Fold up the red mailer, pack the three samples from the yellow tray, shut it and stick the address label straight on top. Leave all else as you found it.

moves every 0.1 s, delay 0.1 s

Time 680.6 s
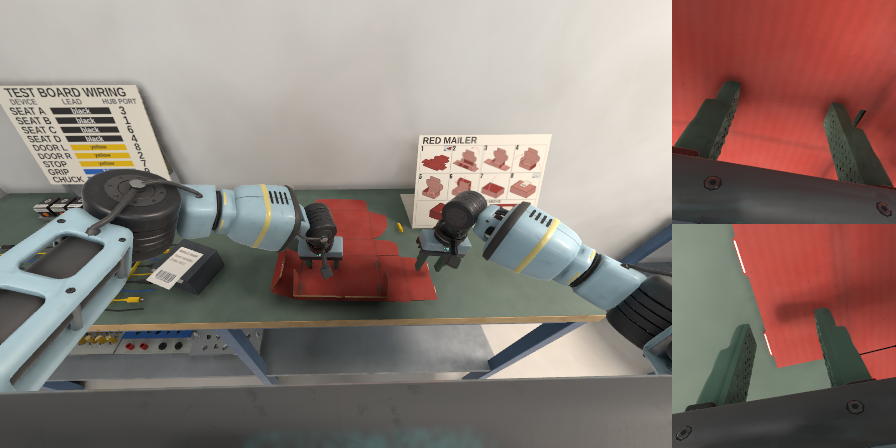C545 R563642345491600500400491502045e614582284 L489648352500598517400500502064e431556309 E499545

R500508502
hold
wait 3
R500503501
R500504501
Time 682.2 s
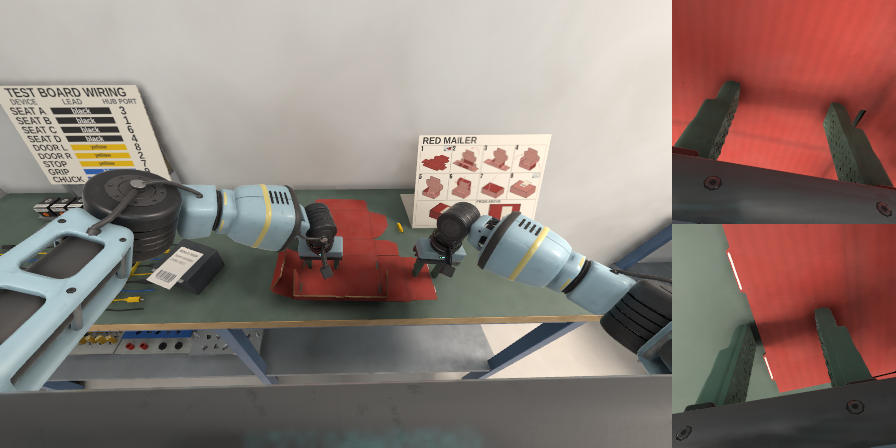C545 R563648345492600500400492502046e613585284 L489648353500598517400500502064e431556309 E499545

R494501502 L500520498499500499500
R496496502500500503500
R495491502500500504500
R493486502500500504500
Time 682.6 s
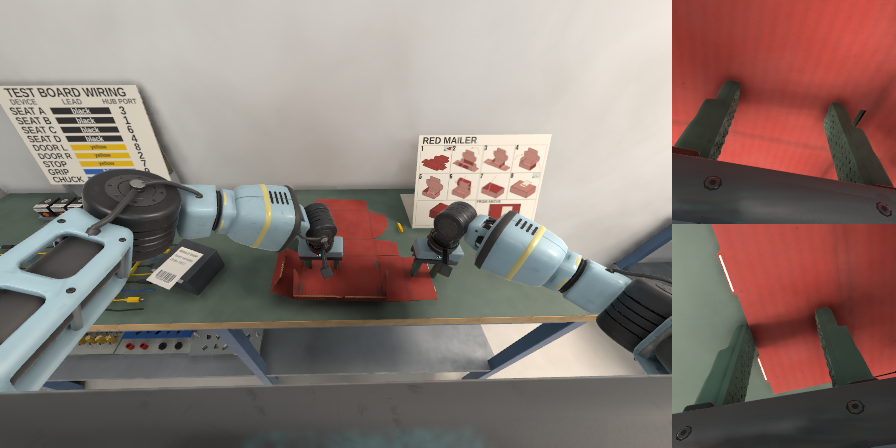C545 R561648345492600500400492502046e613585284 L489648352500598517400500502064e431556309 E499545

R490483502500500505500
R486482502500499506500
R482482502500499506500
R479485502500500506500
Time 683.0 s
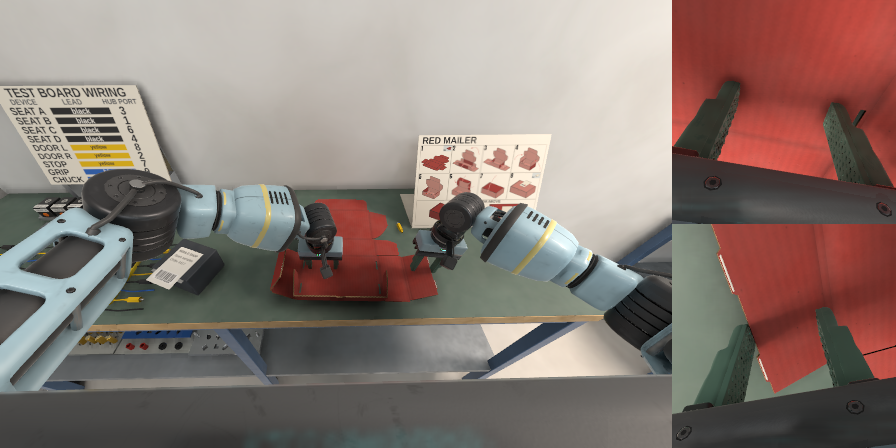C545 R559640345487599500401487502047e614583284 L488648353500598518400500502064e431556309 E499545

R475489502500500506500
R466499502499499506500
R457509503499499506500
R454525503500499506500
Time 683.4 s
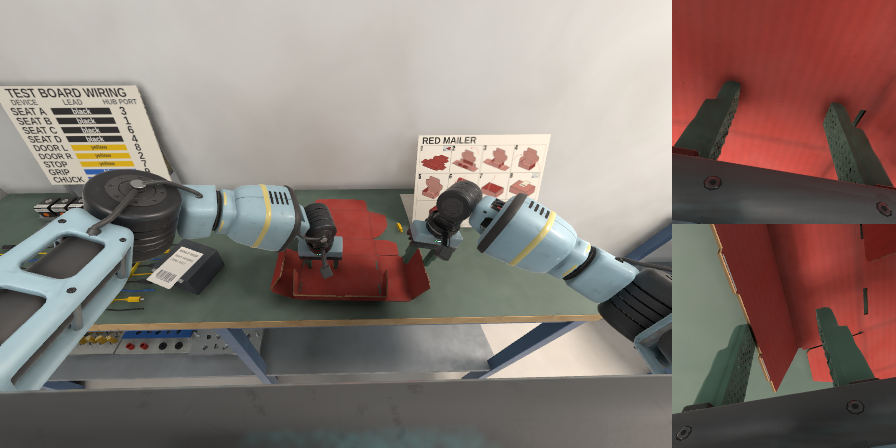C545 R551633346482598501402482503047e611582288 L488648353500598518400500502064e431557310 E499545

R461541502
R480549502499500502500e486520500
R486527505501500504500
R494513503
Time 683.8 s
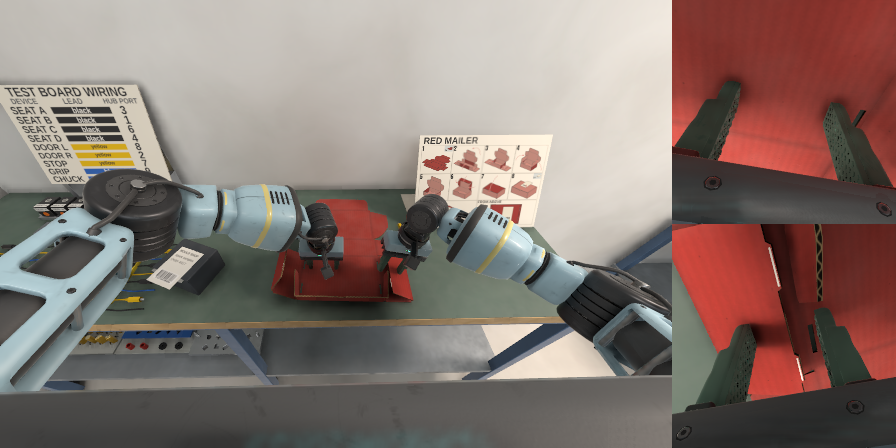C545 R536643344478597499403478502045e602588290 L489648352500599517400500502063e431556309 E499545

R498503502
R508487502500500498500
R519471502500500495500
R529465503499500492500
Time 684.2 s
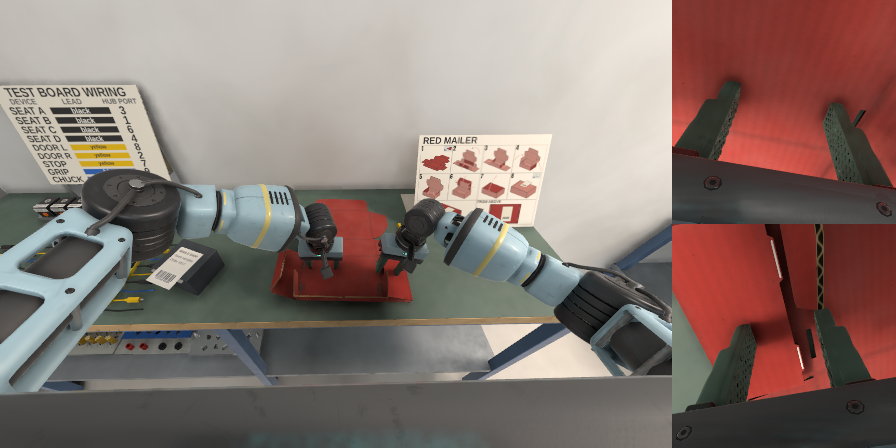C545 R536643345478598501402478502045e602588290 L489648352500598517400500502063e431556309 E499545

R531469507499500492500
R521477521499500493500
R508486536499500495500
R498497545
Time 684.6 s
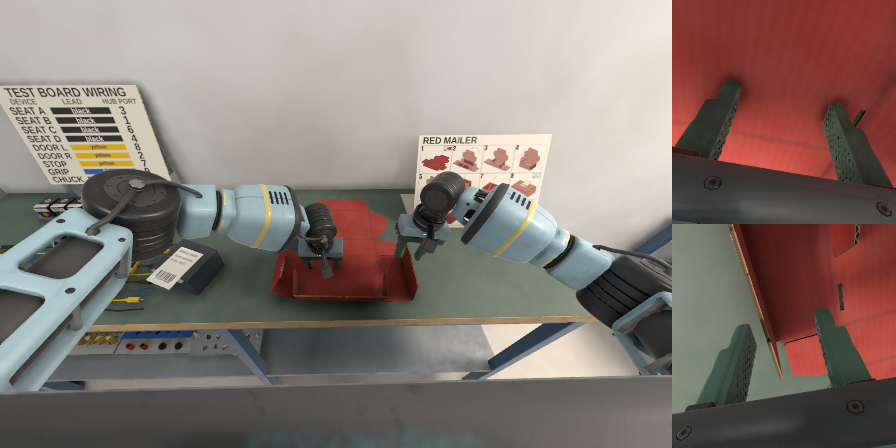C545 R547629349489599501401489502045e606580293 L489648353500598518400500502063e431556309 E499545

R495509546
R494526534
R495539520e477508506
R497542510e485511501
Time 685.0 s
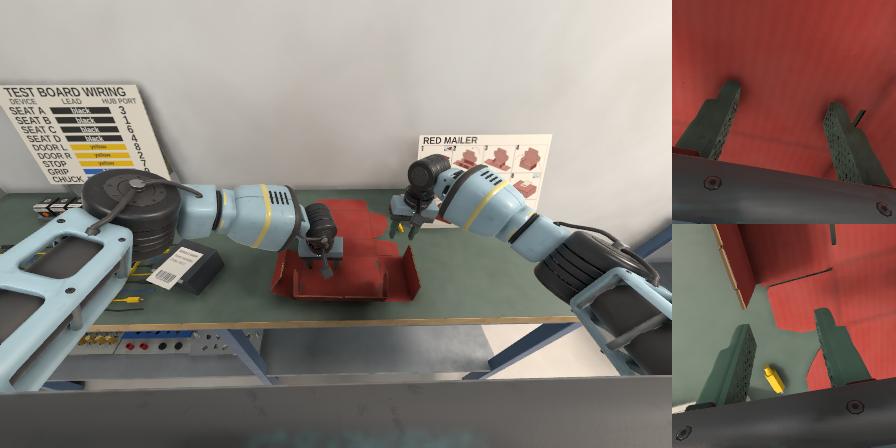C545 R546631365491600499400491502045e592578301 L489648352500598517400500502063e432556309 E499545

R498535504
R499522502
R500508502
hold
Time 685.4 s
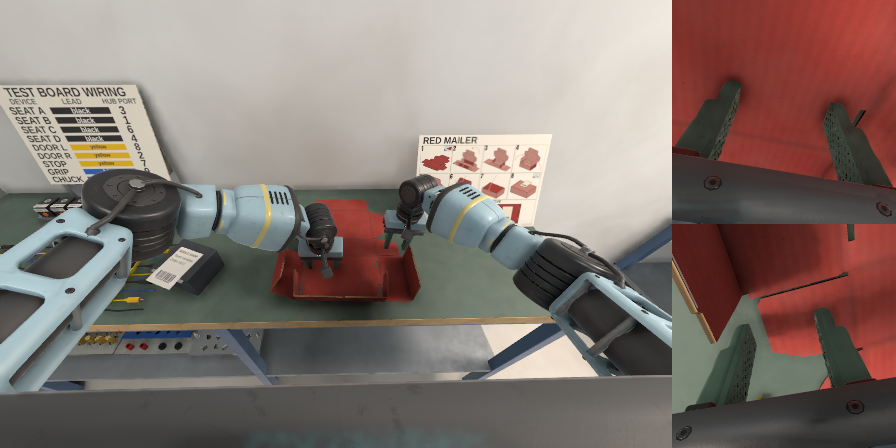C545 R545645368491600500400491502045e587582301 L489648352500598518400500502063e431556309 E499545

hold
hold
hold
R499511504500499500500
R497518505
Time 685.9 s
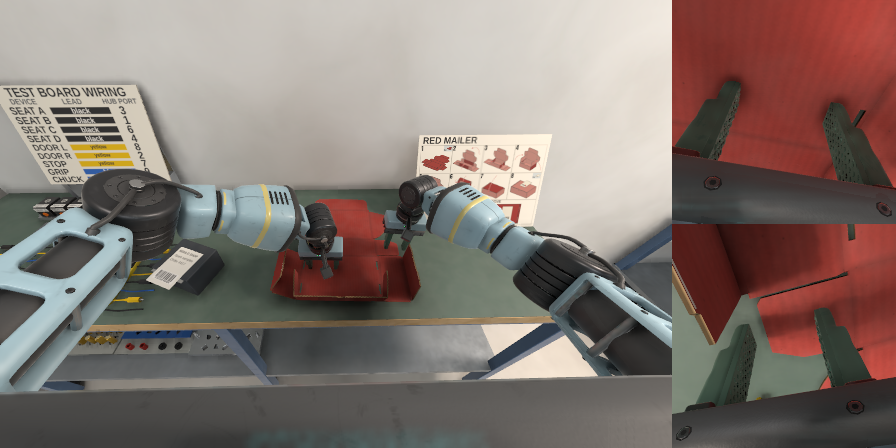C545 R545645368491600500400491502045e587582301 L489648352500598518400500502063e431556309 E499545

R494514504
R492507504
R492506504
R492503503
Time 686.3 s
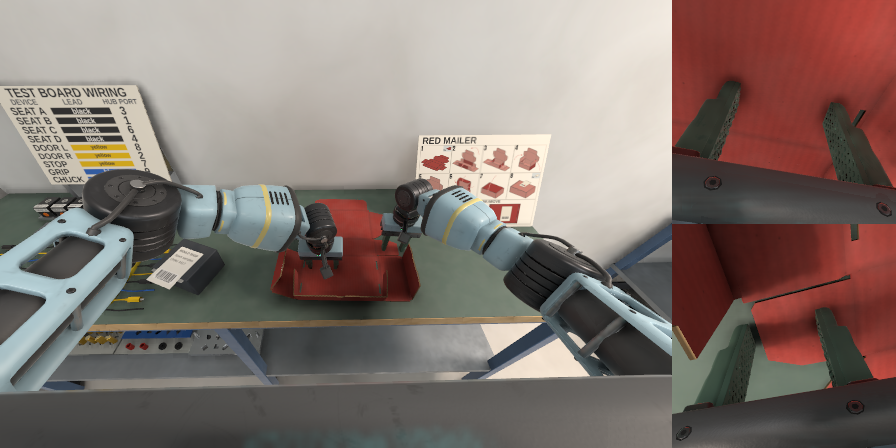C545 R544648369493600500400493502047e583583302 L488648353500598518400500502063e431556310 E499545

R493498503500500503500
R495492503500500504500
R493485503501499505500
R490481503501499505500
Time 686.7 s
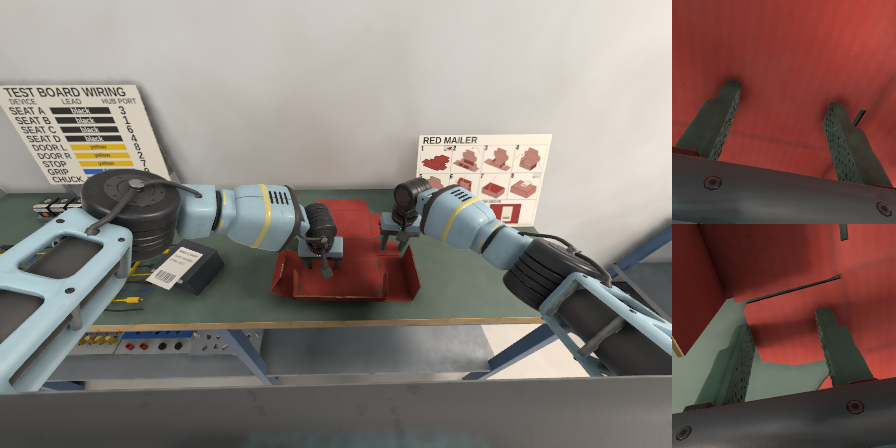C545 R542647368491600499400491502046e584582302 L489648352500598517400500502063e431556309 E499545

R486481503500500506500
R482482503500500506500
R479485503500499506500
R475489503500499507500
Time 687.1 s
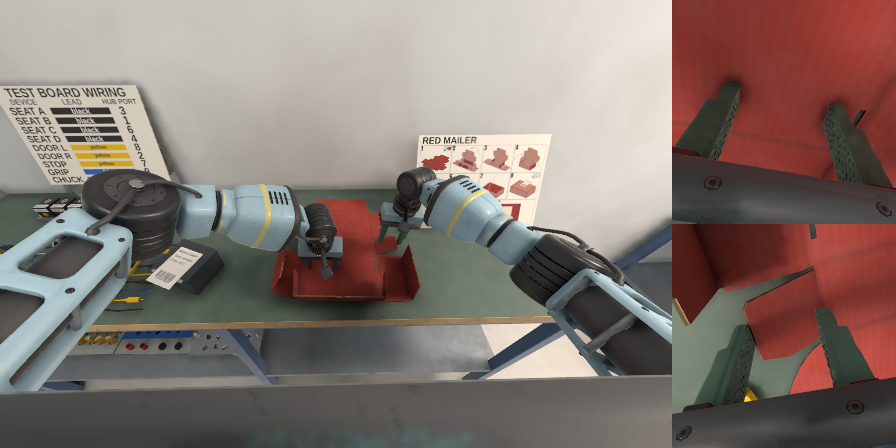C545 R539638369486599500401486502047e585580302 L488648353500598518400500502063e431556309 E499545

R466498503500499511500
R456509503500499515500
R452526503500499516500e481517498
R458545503500500514500e480523496
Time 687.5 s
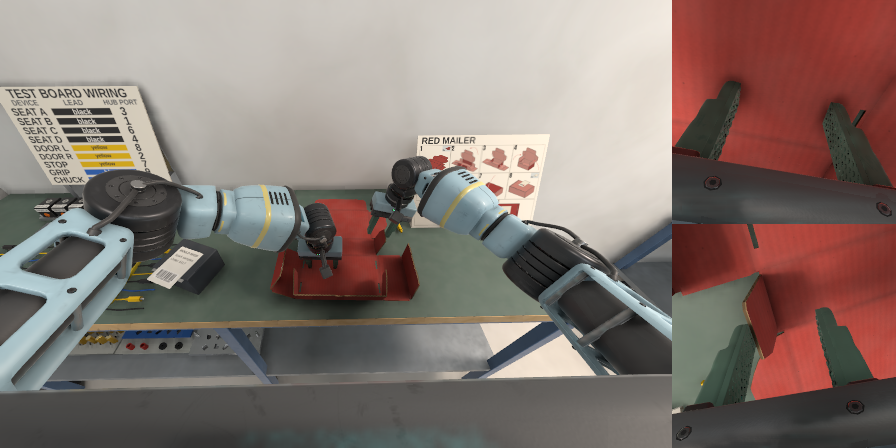C545 R528630370474596501404474502045e581579305 L488649354500598519400500502063e431557310 E499545

R476551503499501509500
R483520505502500507500
R492511502
R497506501
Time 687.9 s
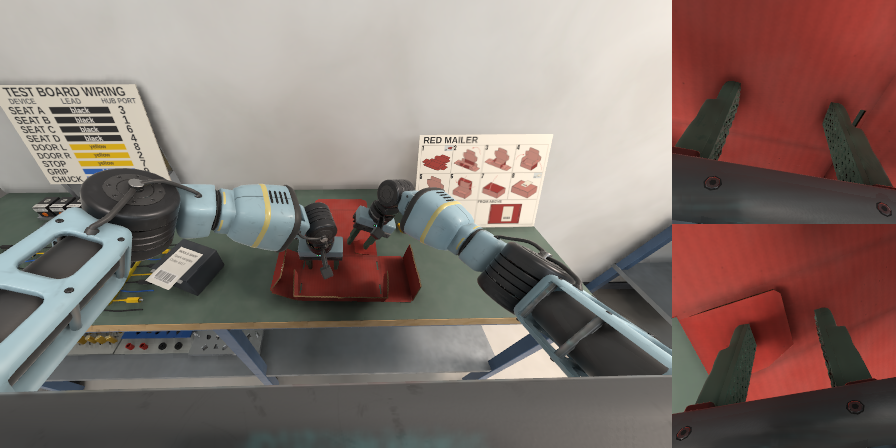C545 R515644369461592500408461502045e574586302 L489648352500598517400500502063e431556309 E499545

R507493500499499495500
R519478500499500489500
R530474502500500487500
R533483502500500488500
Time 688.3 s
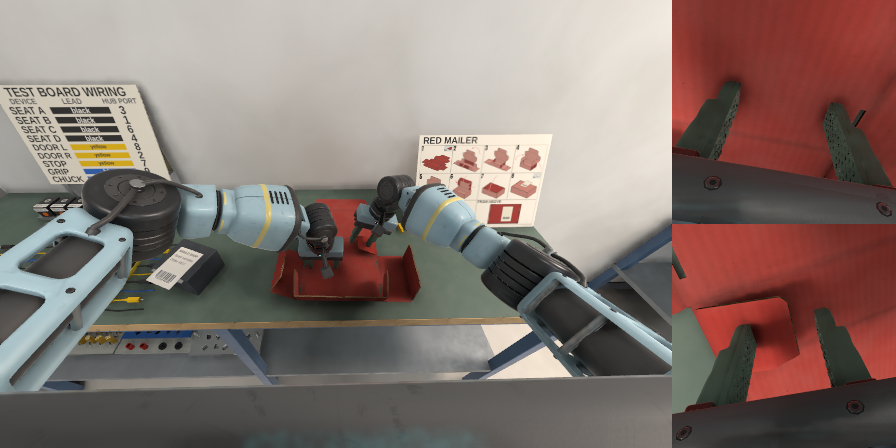C545 R517641369466594500406466501045e577583303 L489648352500598517400500502063e432556309 E499545

R524496504500500489500
R513503506500500490500
R506507505500500490500
R505507506501500491500
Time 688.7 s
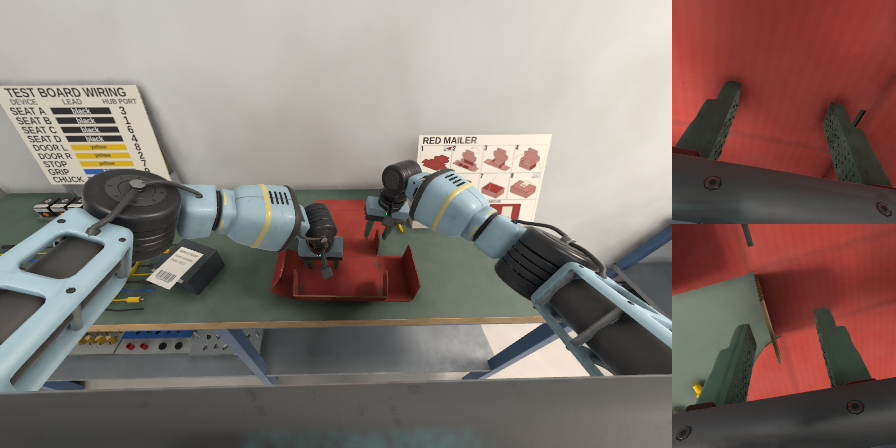C545 R529635370485599502401485501045e579579305 L489648353500598518400500502063e431556309 E499545

R506508506501500491500
R506507505500501492500
R504505504500501495500
R502503503500500498500
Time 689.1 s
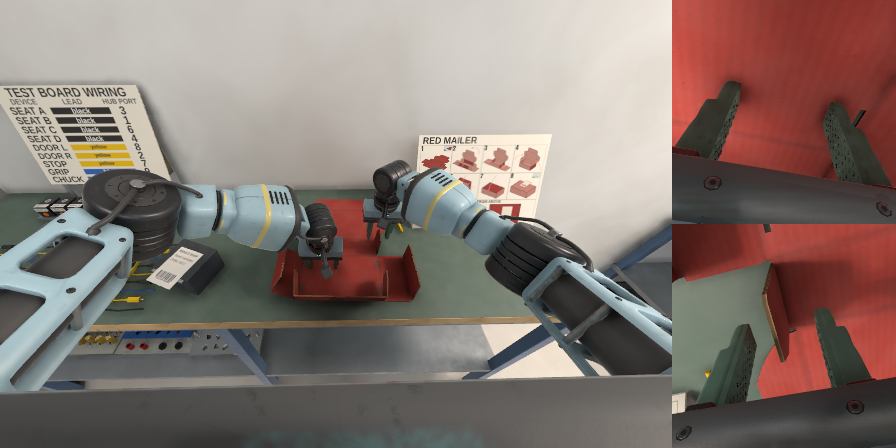C545 R531637372498600503400498502045e575577306 L489648353500598518400500502063e431556309 E499545

hold
hold
R499502502500500500497
hold
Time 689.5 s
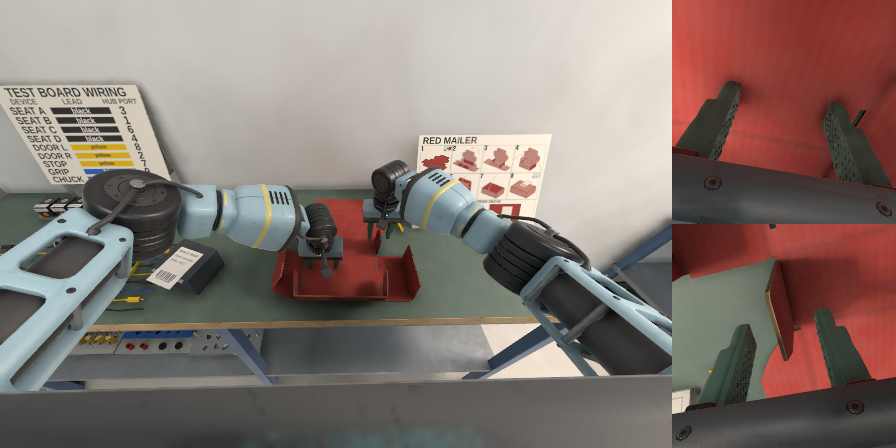C545 R532637372500600504400500502043e574577306 L489648353500598518400500502063e432556309 E499545

R500503501499500500497
hold
R500502502500500500497
hold
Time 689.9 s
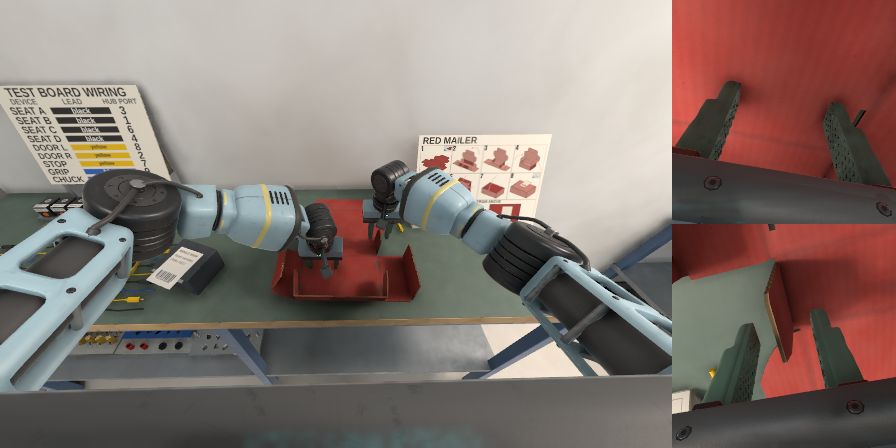C545 R532637372500600503400500502036e574577306 L489648353500598518400500502063e432556309 E499545

R501503502499500500497
hold
R500502502500500500497
hold
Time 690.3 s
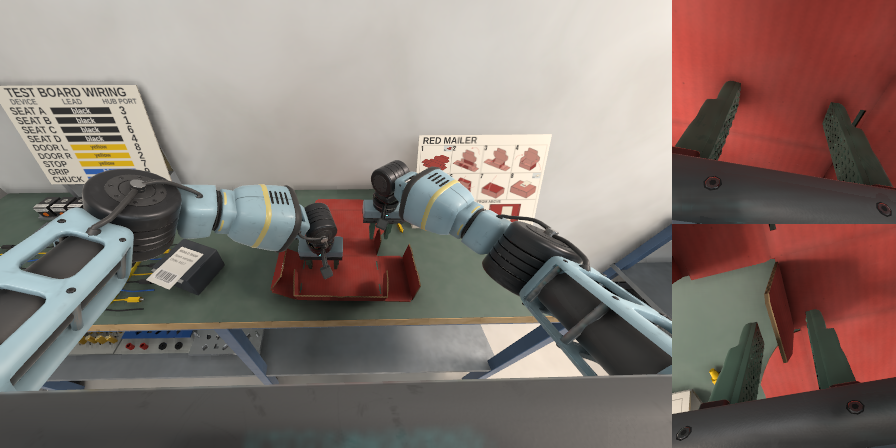C545 R532637372500600503400500502030e574577306 L489648353500598518400500502063e432556309 E499545

R500502502500500500497
hold
R500502502499500500497
hold
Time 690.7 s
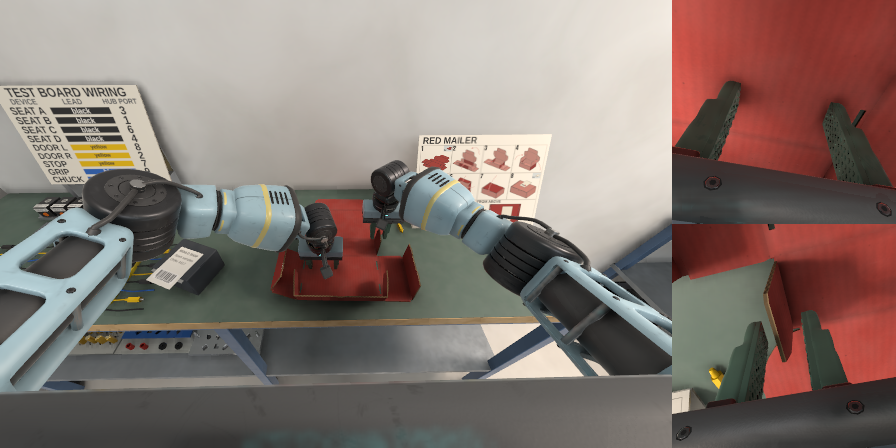C545 R532637372500600504400500502024e575577306 L489648353500598518400500502063e432556309 E499545

R500502502500500501497
hold
R501502502500500500497
hold
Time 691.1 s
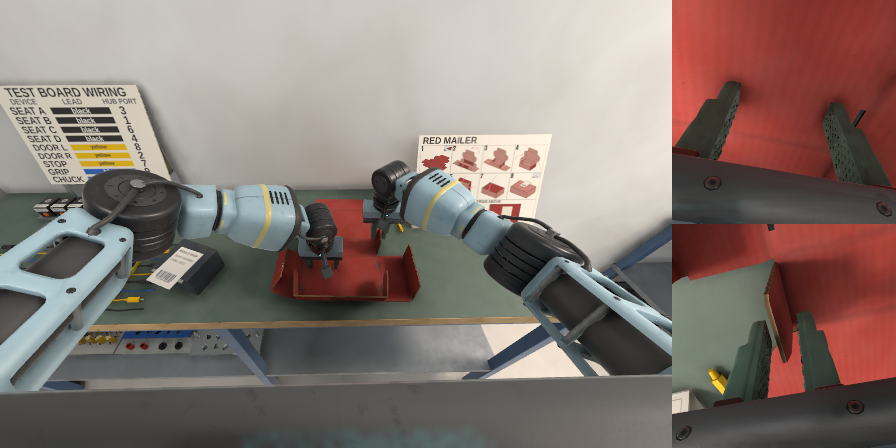C545 R532637372500600504400499502018e575577306 L489648353500598518400500502063e431556309 E499545

R501502503499500500497
hold
R500502502500500500497
hold
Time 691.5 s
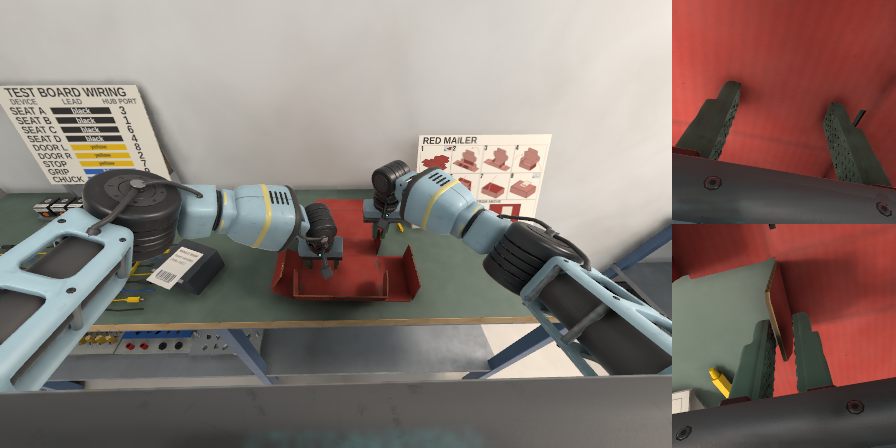C545 R532637372500600503400500502012e574577306 L489648353500598518400500502063e432556309 E499545

R500502502499500500497
R500502502
R500502502500500500497
hold
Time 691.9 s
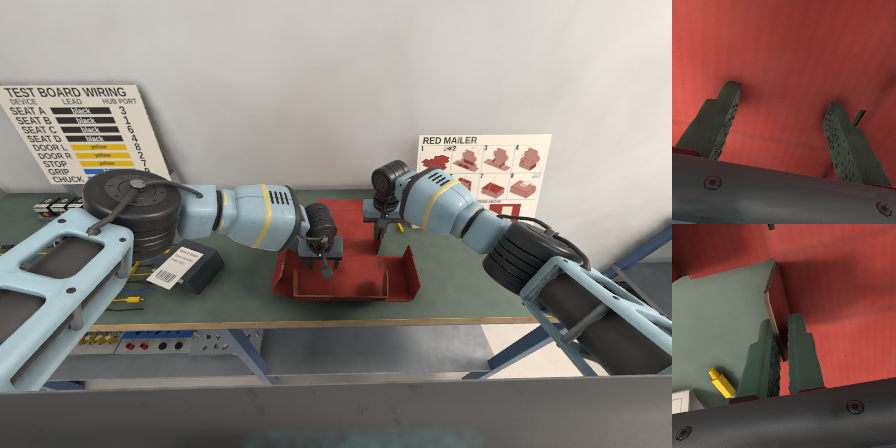C545 R532637372500600503400500502003e574577306 L489648353500598518400500502063e432556309 E499545

hold
hold
R501500498502500499497
R500496490506500499500e524502495
R499493481508500500500
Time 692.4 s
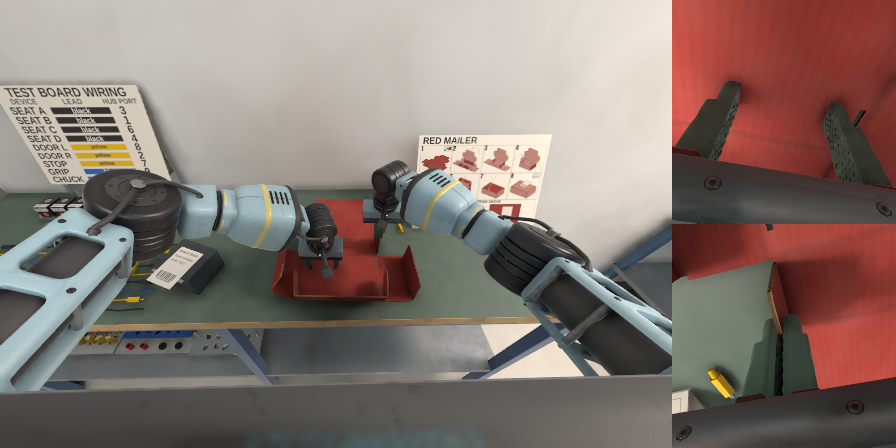C545 R532637371500600505400500502002e576578306 L489648352500598517400500502063e432556309 E499545

R499494476508500500506
R498497474508500500500
R496501474507499500500
R497507474507499500506
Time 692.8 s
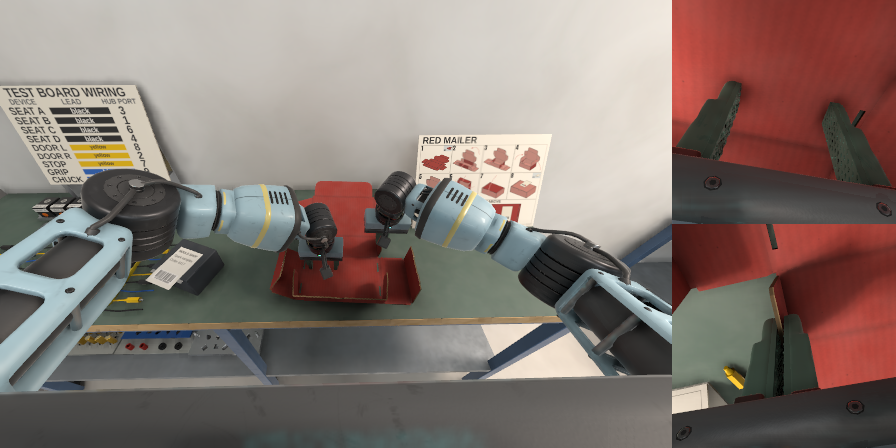C545 R532634363501598522400500503003e590580301 L489648352501599517400500503062e431556309 E499545

R497512475508499501500
R497517476508499500500
R497520478507498500500
R497520484505498501500
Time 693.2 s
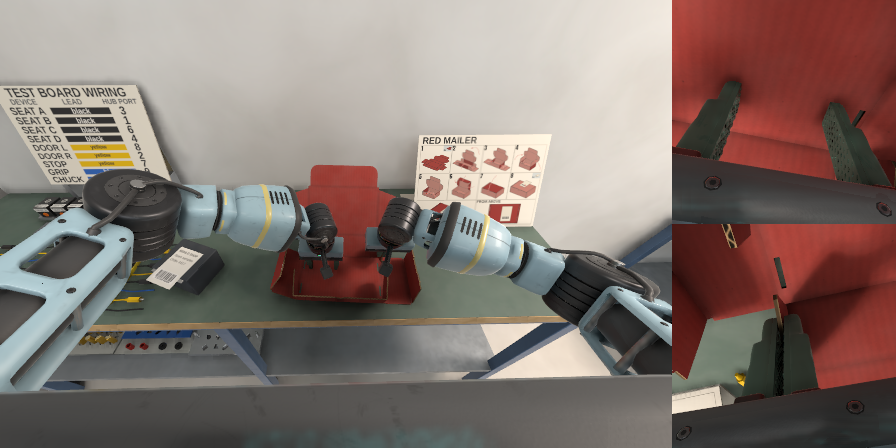C545 R531636353502593536400500503003e597585295 L489648352501598517400500503062e431556309 E499545

R498520490e504507494
R498517496
R498511500
hold
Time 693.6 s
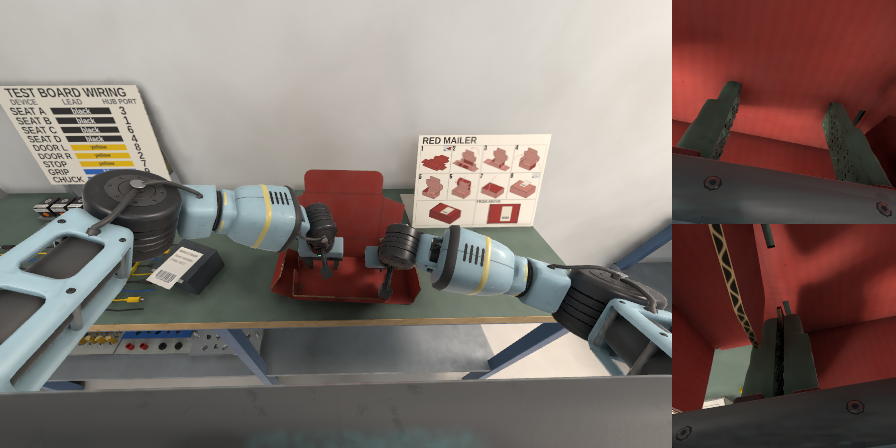C545 R531642348501591542400500503003e600588292 L489648352501598518400500503062e431556309 E499545

hold
hold
L497502499500500499490
L496482499
